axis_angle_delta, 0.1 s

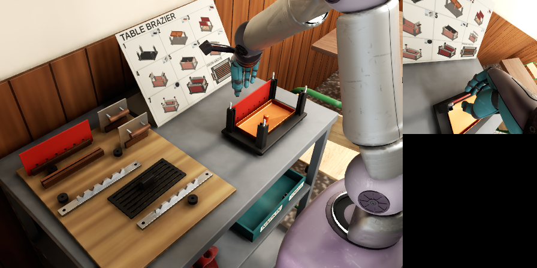R 519 -157 158, -1 0 -100, 69 -73 0, 21, tips 15 29 124, 21 65 126, 4 65 125, -12 65 121, -28 67 109. Base. Camera -28 526 738, 54 -53 -65, -71 -71 0

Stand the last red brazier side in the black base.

position: 4.1 6.6 -0.1; rotation: 0.00 0.01 1.00 7.0; gripper: 2.1; thumb: 0.0 0.0 0.0; index: 0.0 0.0 -0.1; middle: 0.0 0.0 0.0; ring: 0.0 0.0 0.0; little: 0.0 0.0 0.0
